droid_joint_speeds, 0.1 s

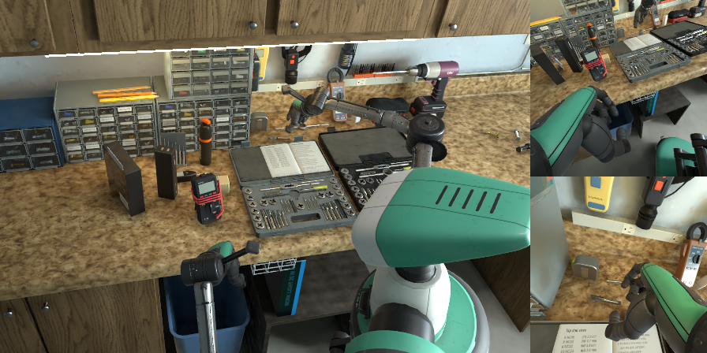R joints 50 100 -48 85 67 -55 85, 460 -695 77, 36 9 -93, 19 -98 -2, 28, tips 16 17 107, 16 76 108, 6 44 74, -10 40 66, -21 39 59. L joints 69 36 -45 111 95 -82 16, 398 -3 142, -40 -23 -89, -51 86 0, 12, tips 18 -28 106, 17 -66 108, 6 -44 74, -10 -40 66, -21 -39 59. Torso joints 236. Base. Camera 210 688 1070, 16 -73 -66, -96 -28 8

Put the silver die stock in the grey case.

[0.04, -0.67, 0.25, -0.93, -0.65, -0.60, 0.16, 0.71, 0.000, 0.000, 0.000, 0.000, 0.000, 0.000, 0.000, 0.000, 0.000, 0.000, 0.000, 0.000, 0.000, 0.000, 0.000, 0.00, 0.00, 0.00, 0.00, 0.00, 0.00, 0.00, 0.87, 0.000, 0.000, 0.000, 0.000, 0.000, 0.000, 0.000, 0.000, 0.000, 0.000, 0.000, 0.000, 0.000, 0.000, 0.000, 0.000, 0.000, 0.000, 0.00]
